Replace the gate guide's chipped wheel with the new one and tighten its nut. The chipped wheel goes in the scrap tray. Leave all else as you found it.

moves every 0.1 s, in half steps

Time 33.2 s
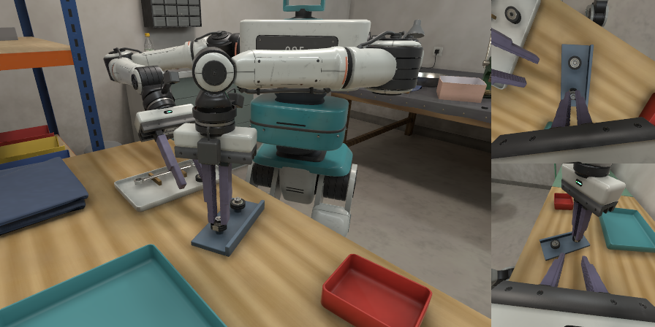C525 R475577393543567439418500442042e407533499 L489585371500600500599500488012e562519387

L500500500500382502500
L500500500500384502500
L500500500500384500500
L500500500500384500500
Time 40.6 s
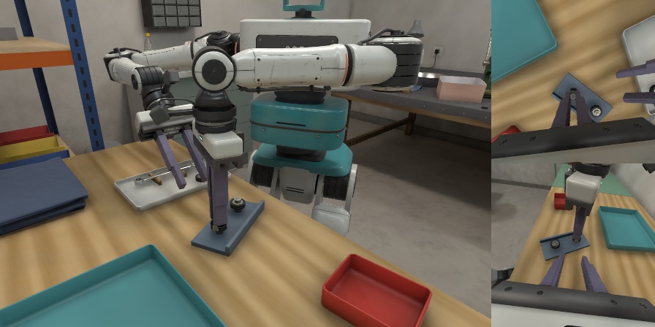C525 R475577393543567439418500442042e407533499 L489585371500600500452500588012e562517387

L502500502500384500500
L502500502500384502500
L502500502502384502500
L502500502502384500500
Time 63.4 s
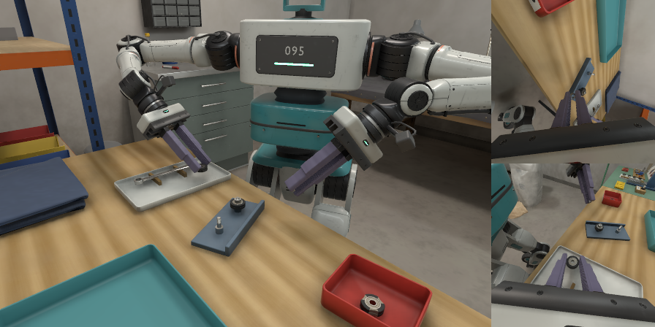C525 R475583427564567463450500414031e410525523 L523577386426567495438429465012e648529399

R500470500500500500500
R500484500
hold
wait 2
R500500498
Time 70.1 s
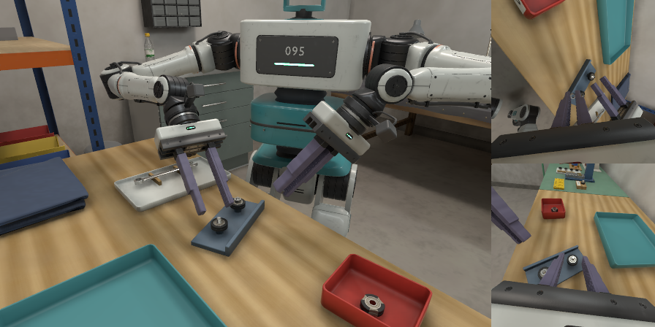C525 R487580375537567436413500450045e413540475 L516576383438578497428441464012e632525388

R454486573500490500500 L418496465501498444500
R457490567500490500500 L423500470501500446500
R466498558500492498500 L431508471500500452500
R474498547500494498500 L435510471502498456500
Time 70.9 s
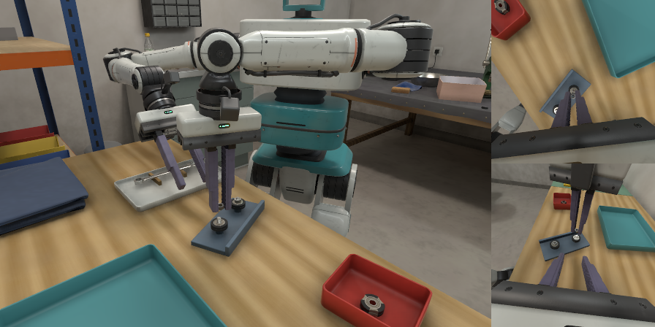C525 R475577393543567439418501443045e407533498 L489579372499600501407499462012e563513387

L497504496498500498500
R500500500
L500502500
hold
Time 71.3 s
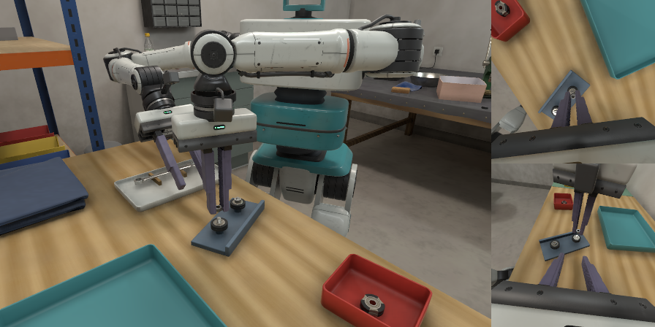C525 R475577393543567440418501442045e407533498 L488579371500600500407500462012e562513388

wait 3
L500502500
L502504500
L502506500
L500506500
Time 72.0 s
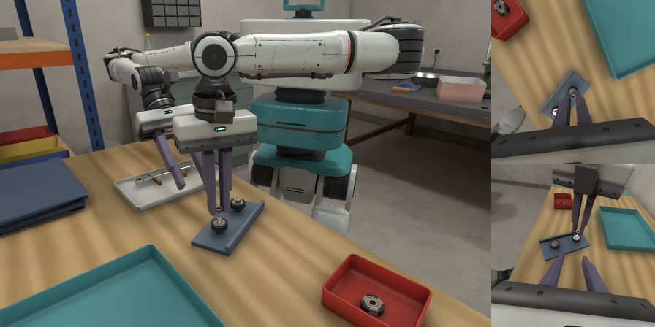C525 R475577393543567440418500442045e407533498 L489580371500600500407500462012e562513388

L500508500
L500510500
L500512500
L500512500
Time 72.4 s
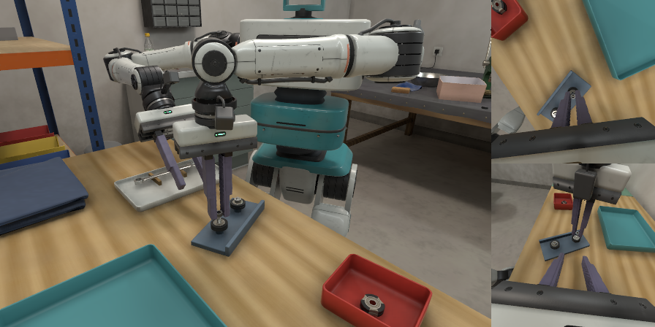C525 R475577393543567440418500442045e407533498 L489582371500600500407500462012e562514388

L500512502
L500512500
L500510500
L500506500
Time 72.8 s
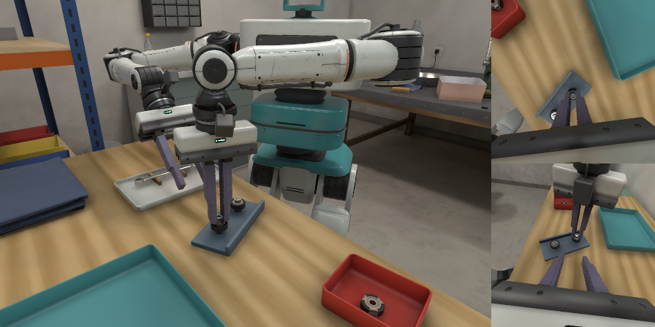C525 R475577393543567440418501442045e407533498 L489584371500600500407500462012e562515388

hold
L500502500
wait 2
L500502500498550500500
L500502500498598500500
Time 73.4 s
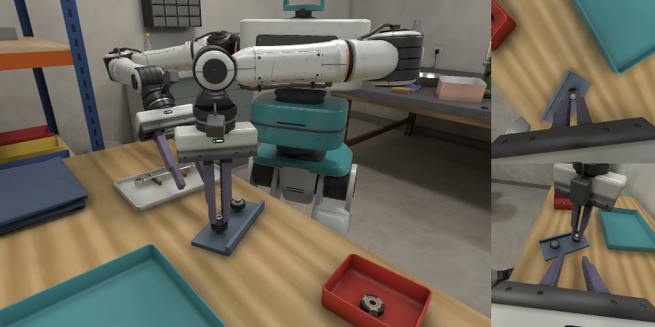C525 R475577393543567440418500442045e407533498 L489584371500600499401500486012e562516388

L500502500500616498500
L500502500500618498500
L500502500500618500500
L500502500500618500500
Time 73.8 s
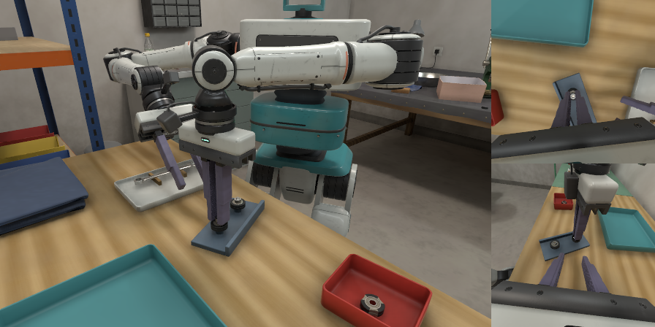C525 R475577393543567440418501442045e407533498 L489585371500600500426500568012e562516388

L502502500500618500500
L502502500500618500500
L502502500500618500500
L502502498498618498500
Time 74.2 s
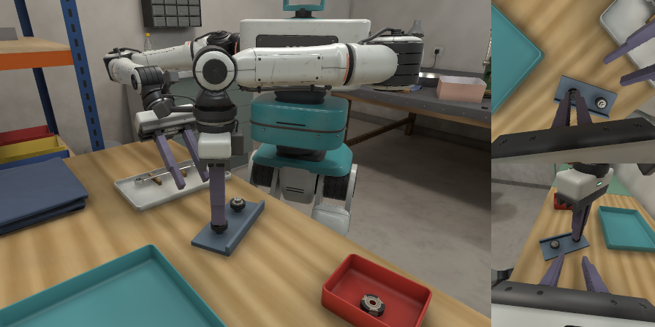C525 R475577393543567440418501442045e407533498 L488585371500600500506500600012e562517387

L502502498498618498500
L502502498500618500500
L502502498500618500500
L502502498498618498500
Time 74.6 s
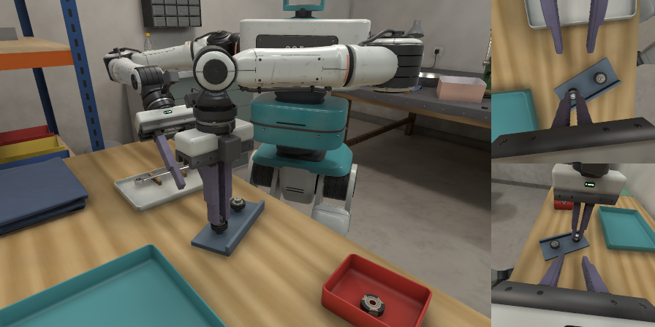C525 R475577393543567440418500442045e407533498 L489585371499600500581500559012e562518387

L500502498498618498500
L500502498498618498500
L500502498500618500500
L500502498500618500500
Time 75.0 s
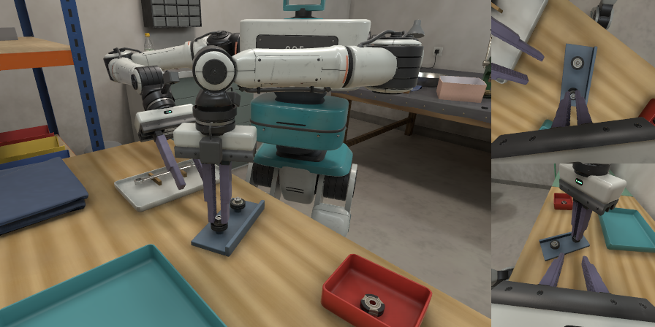C525 R475577393543567440418500442045e407533498 L489585371500600500597500475012e562518387

L500502498498618500500
L500502498498610500510
L500502498500568500508
L500502498500524500500
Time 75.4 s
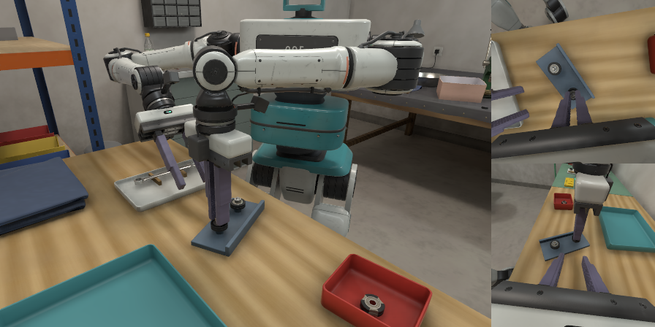C525 R475577393543567440418500442045e407533498 L489585371500600500563500422012e562519387

hold
hold
hold
L500498500500492500500
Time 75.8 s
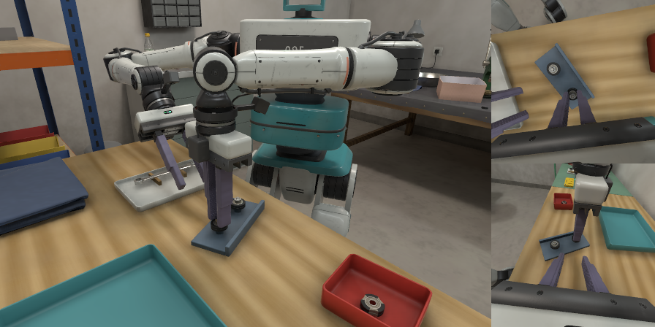C525 R475577393543567440418501442045e407533498 L489585371500600500563500422020e562519387

L500498500500452500500
L500500500500408500500
L498500502500388500500
L498500502500384500500
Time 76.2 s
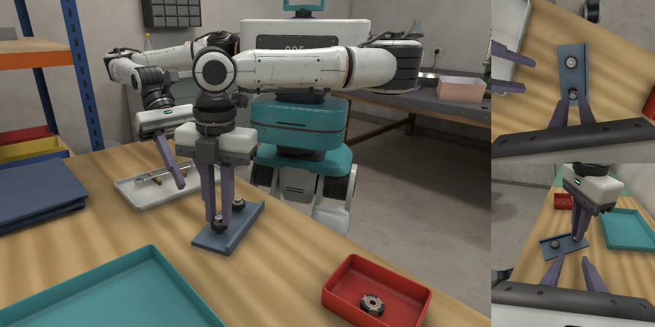C525 R475577393543567440418500442045e407533498 L489585371500600500598500478020e562518387

L500500500500384500500
L500500500500384500500
L500498500500384502500
L500498500500384502500
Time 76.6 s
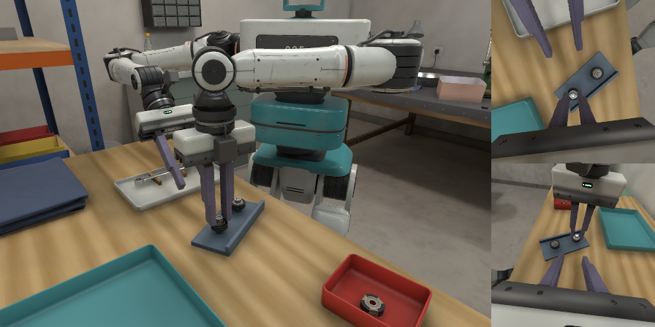C525 R475577393543567440418501442045e407533498 L489585371500600500580500561020e562518387

L500500498500384500500
L500500500500382500500
L500500500500382502500
L500500500500384502500
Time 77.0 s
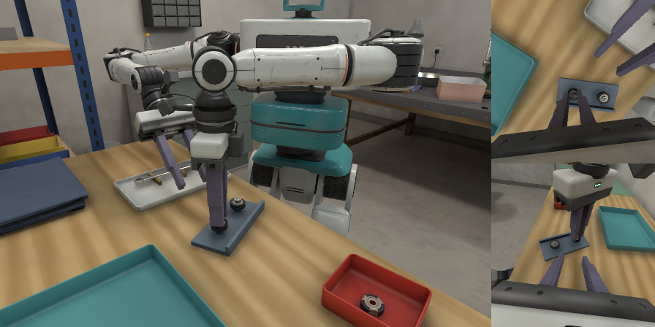C525 R475577393543567440418500442045e407533498 L489585371500600499504501600020e562518387

L500500500502384500500
L500500500500384500500
L500500500500384500500
L500500500500384502500
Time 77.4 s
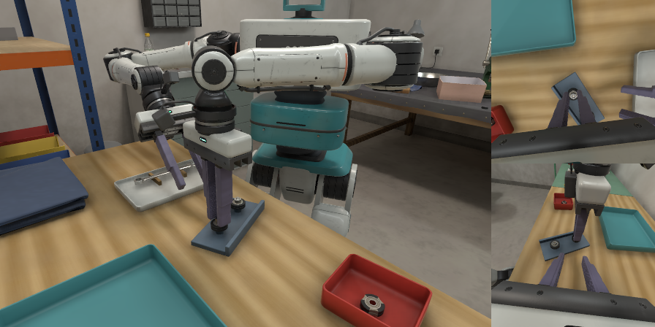C525 R475577393543567440418501442045e407533498 L489585371500600500426500568020e562517388

L500500500500384502500
L500500500500384500500
L500500500500384500500
L500500500500384500500
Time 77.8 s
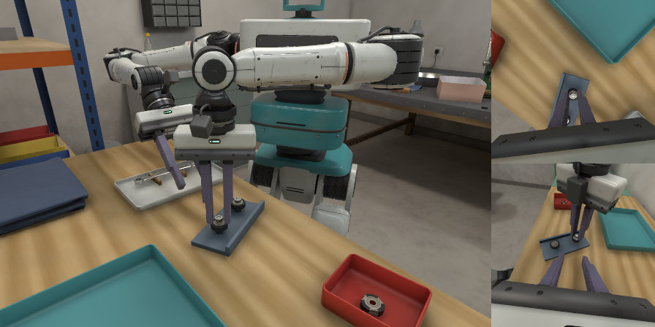C525 R475577393543567440418501442045e407533498 L489585371500600499401500487020e562517388

L500500500500384500500e502490502
L500500500500384500500
L500500500500384500500
L500500500500390502489
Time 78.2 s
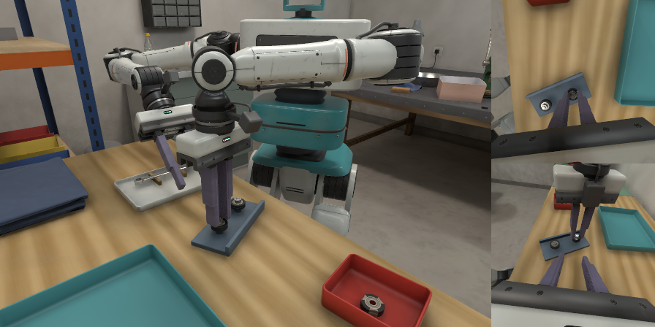C525 R475577393543567440418501442045e407533498 L489585371500600499446500416020e562515388

L500500500500432502500
L500500500502476500500
hold
L500500500500508500500
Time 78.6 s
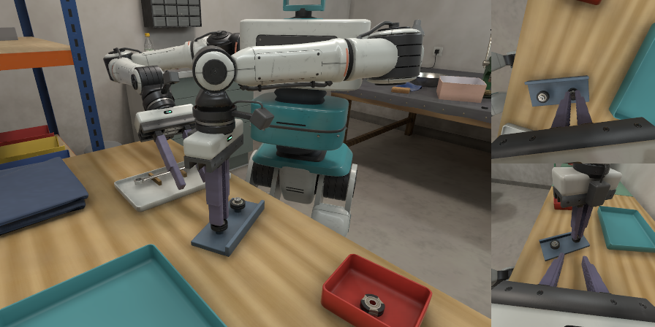C525 R475577393543567440418500442045e407533498 L489585371500600500463500407012e562515388

L500500500500548500500
L500500500500592500497
L500500500500612500497
L500500500500616500497
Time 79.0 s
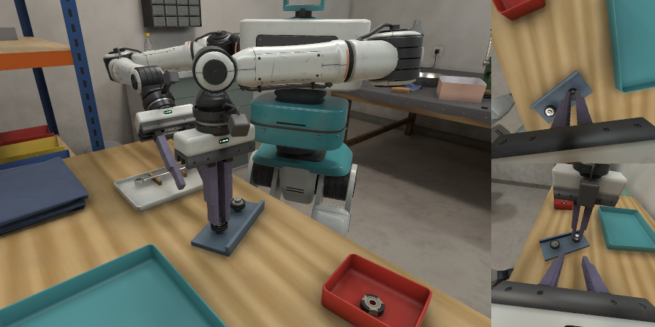C525 R475577393543567440418501442045e407533498 L489585371500600500413500450012e562516388

L500500500498618500497
L500500500498618500505
L500500500500616500500
L500500500500616498500
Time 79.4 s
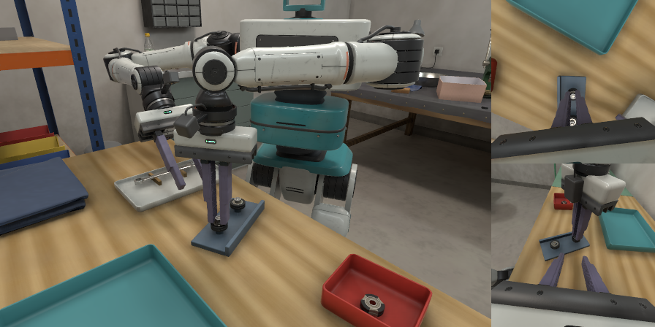C525 R475577393543567440418501442045e407533498 L489585371500600500406500534012e562516387

L502500500500616498500
L502500500500616500500
L502500500500616500500
L502500500500616498500
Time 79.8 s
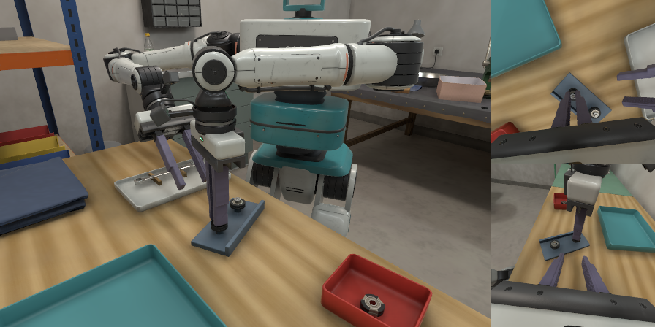C525 R475577393543567440418501442045e407533498 L488585371500600500466500594012e562517387

L502500500500616498500
L502500500500616500500
L502500500498616500500
L502500498498616498500
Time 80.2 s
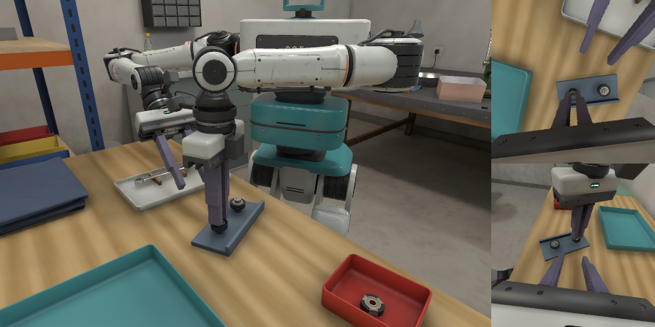C525 R475577393543567440418501442045e407533498 L488585371500600500550501587012e562518387

L502500498500616498500
L502500498500616498500
L502500498500618500500
L502500498498618500500
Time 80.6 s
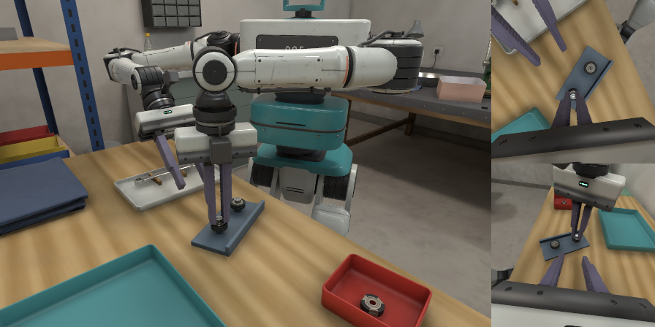C525 R475577393543567440418501442045e407533498 L489585371499600500599500517012e562518387

L500500498498616500500
L500500498498616498500
L500500498498616498500
L500500498500608500500
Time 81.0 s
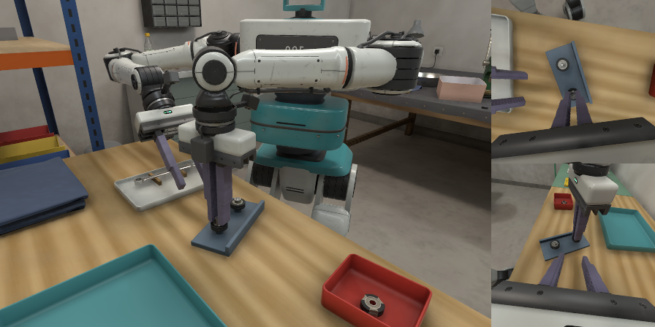C525 R475577393543567440418500442045e407533498 L489585371500600500577500436012e562519387

L500500498500568500500
hold
hold
hold
L500500498498500500510
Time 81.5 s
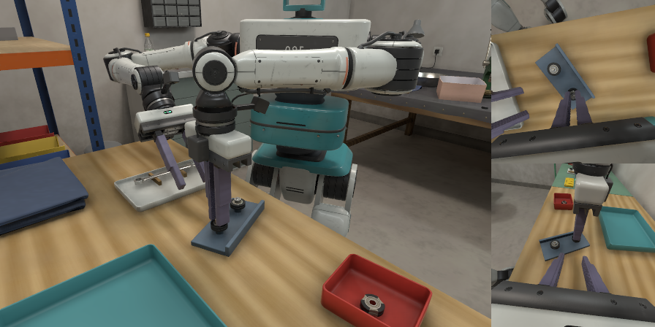C525 R475577393543567440418500442045e407533498 L489585371500600500562500422012e562519387

L500500498498500500508
hold
hold
L500500502500474500500
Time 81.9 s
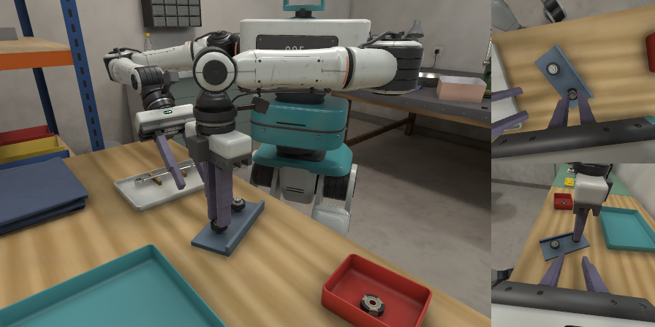C525 R475577393543567440418501442045e407533498 L489585371500600499564500423020e562519387

L498500502500428500500
L498500502500394500500
L500500500500384500500
L500500500500384502500
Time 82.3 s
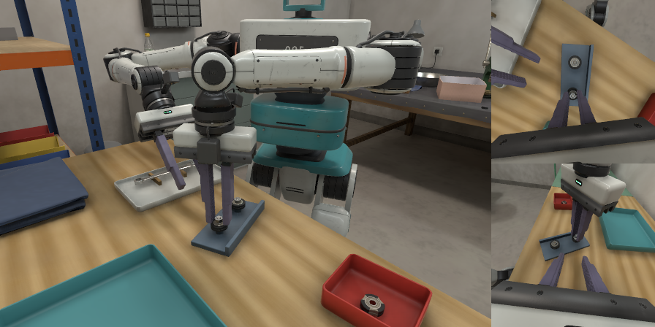C525 R475577393543567440418501442045e407533498 L489585371501600499599499489020e562518388

L500500500500384502500
L500500500502384502500
L500500500502384500500
L500500500500384500500
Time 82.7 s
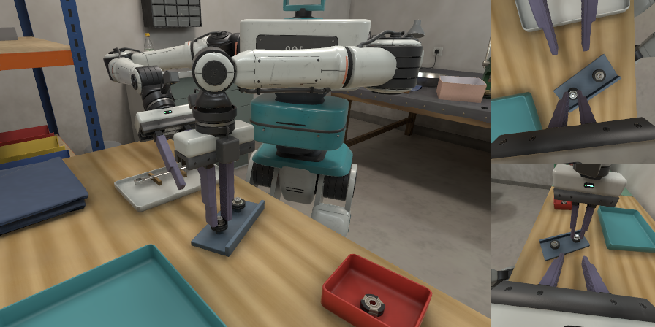C525 R475577393543567440418501442045e407533498 L489585371500600500572500569020e562518387

L500500500500384500500
L500498500500384502500
L500500500500384502500
L500500500500384500500
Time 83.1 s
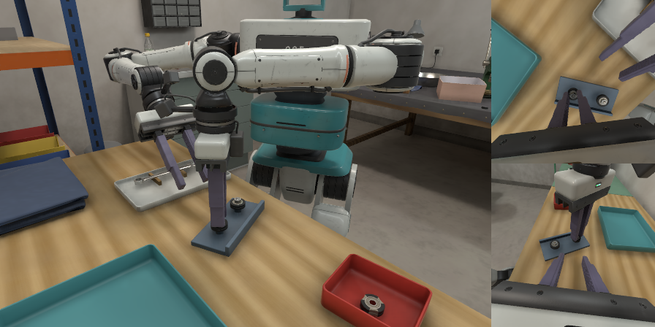C525 R475577393543567440418500442045e407533498 L489585371500600500494500600020e562518387

L500500500500382500500
L500500500500382500500
L500500500500384500500
L500500500500384500500
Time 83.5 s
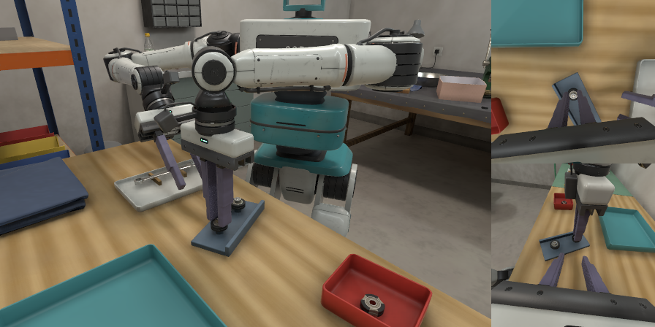C525 R475577393543567440418501442045e407533498 L489585371500600500419500559020e562517388

L500500500500384502500
L500500500500384502500
L500500500500384500500
L500500500500384500500e500490502
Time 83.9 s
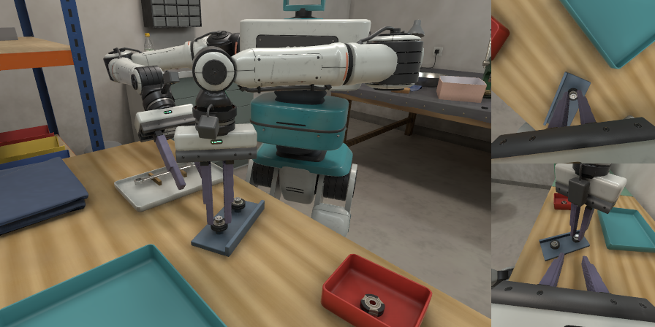C525 R475577393543567440418501442045e407533498 L489585371500600500403500476020e562517387

L500500500500384500500
L500500500500384500500
L500500500500384500500
L500500500500410500489
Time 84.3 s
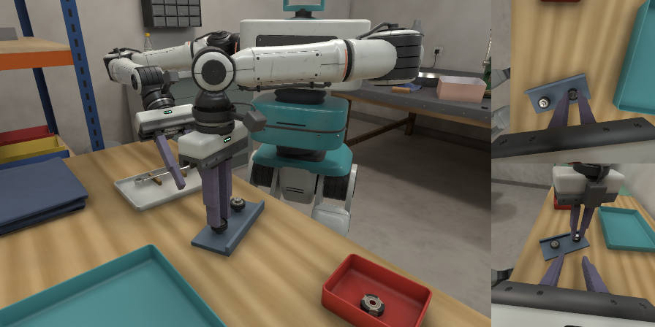C525 R475577393543567440418501442045e407533498 L489585371500600499454500411020e562515388

L500500500500456500500
L500500502
hold
hold
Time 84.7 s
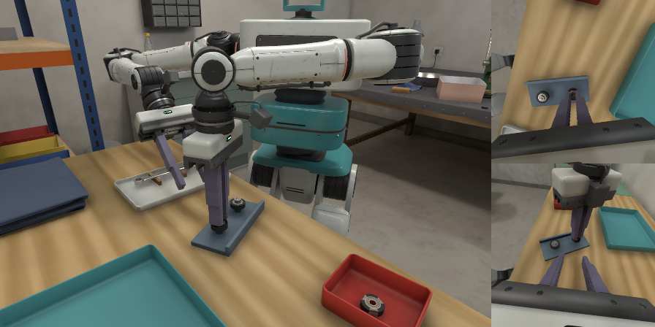C525 R475577393543567440418500442045e407533498 L489585371501600499463500407012e562515388

hold
L500500500500526500500
L500500500500572500500
L500500500502604500500
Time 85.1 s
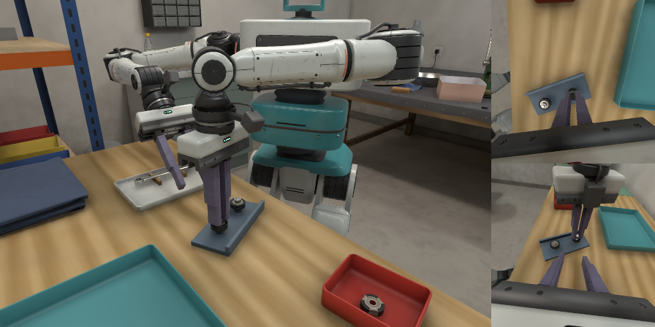C525 R475577393543567440418501442045e407533498 L489585371500600499434500425012e562515388

L500500500500614500500
L500500500500616500500
L500500500500616500500
L500500500500616500500
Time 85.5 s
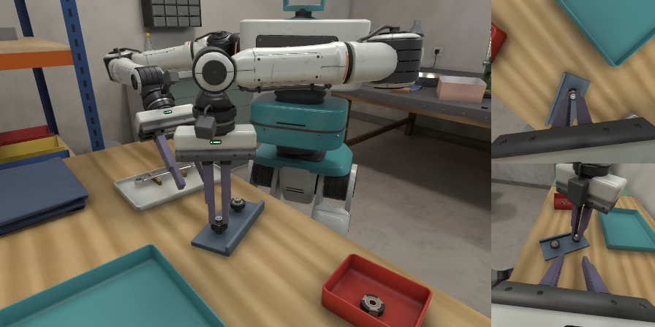C525 R475577393543567440418501442045e407533498 L489585371500600500400500502012e562516388

L500500500500616500500
L500500500500616500500
L500500500500618500500
L502500500498618500500
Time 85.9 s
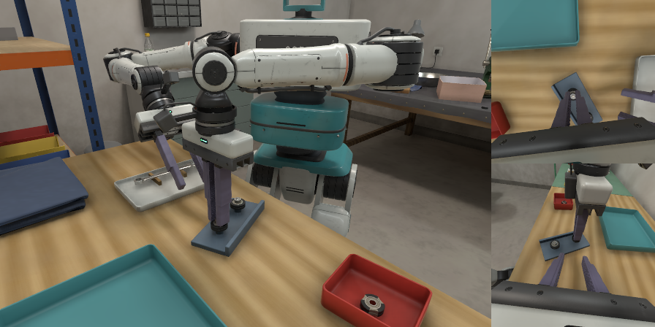C525 R475577393543567440418501442045e407533498 L489585371500600500438500578012e562517387

L502500500498616500500
L502500500500616498500
L502500500500616498500
L502500500500616498500
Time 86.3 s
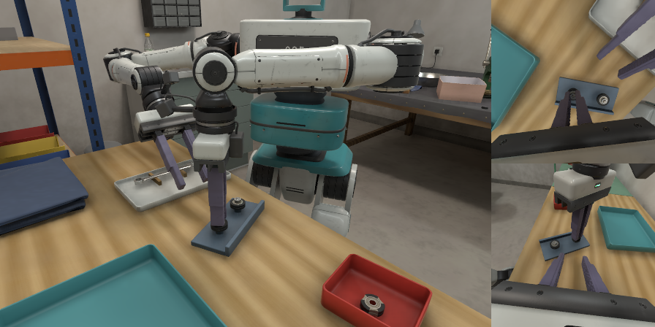C525 R475577393543567440418501442045e407533498 L489585371500600500520500598012e562518387

L502500500500616498500
L502500500498616498500
L502500498498616500500
L500500498500616500500
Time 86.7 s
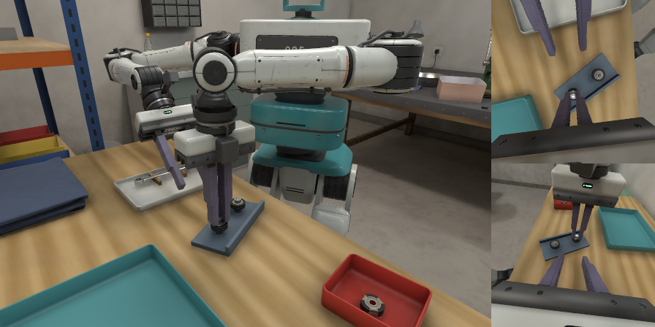C525 R475577393543567440418501442045e407533498 L489585371499600500588501548012e562518387

L500500498500616498500
L500500498498616498500
L500500498498616500500
L500500498500616500500
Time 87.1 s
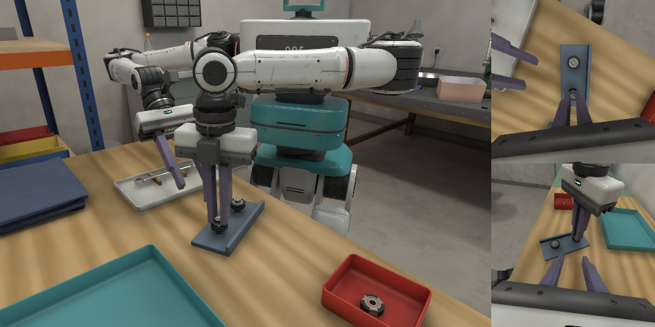C525 R475577393543567440418500442045e407533498 L489585371500600500593500464012e562519387

L500500498500616498500
L500500500498592500510
L500500500498544500508
L500500500500512500500
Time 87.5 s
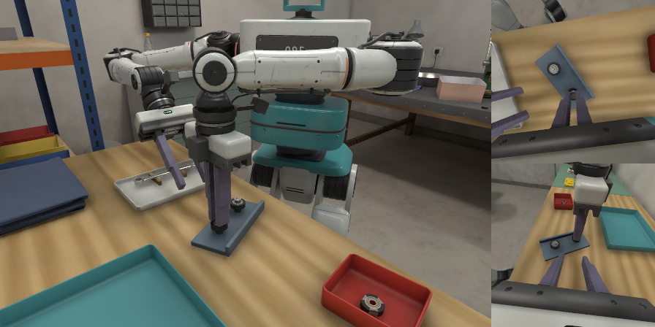C525 R475577393543567440418500442045e407533498 L489585371500600500562500422012e562519387

hold
hold
L500500500
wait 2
L500500500500450500500
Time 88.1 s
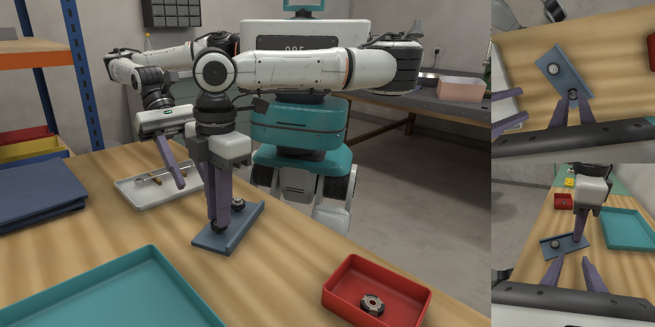C525 R475577393543567440418501442045e407533498 L489585371500600500566500424020e562519387

L500500500500402500500
L500500500500386500500
L500500500500384500500
L500500500500384500500
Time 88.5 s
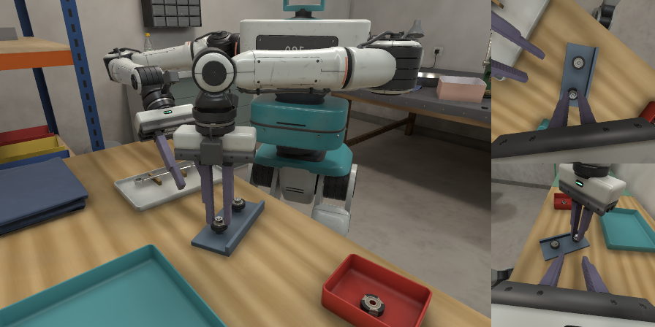C525 R475577393543567440418501442045e407533498 L489585371500600500600500500020e562519387

L500500500500384502500
L500500500500384502500
L500500500500384500500
L500500500500384500500
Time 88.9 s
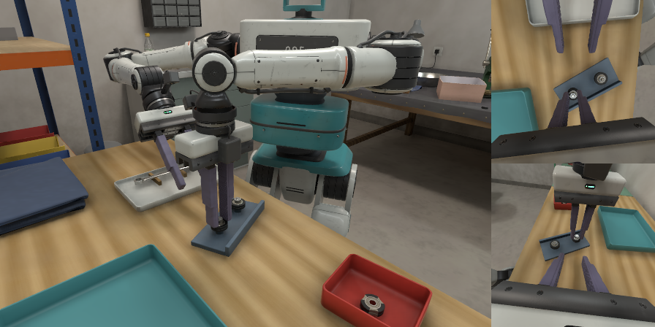C525 R475577393543567440418501442045e407533498 L489585371500600500565500576020e562518387

L500500500500382500500
L500498500500382502500
L500500500500384502500
L500500500500384500500
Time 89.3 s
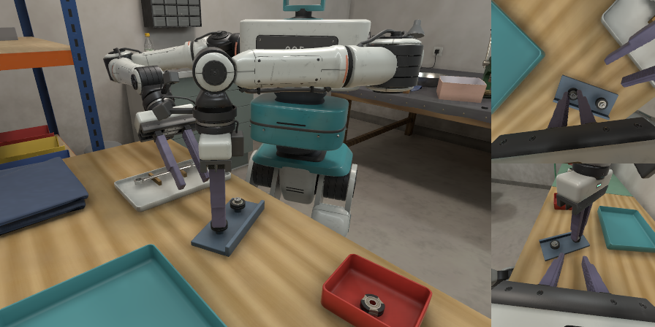C525 R475577393543567440418500442045e407533498 L489585371500600500483500598020e562518387

L500500500500384500500
L500500500500384502500
L500500500500384502500
L500500500500384500500
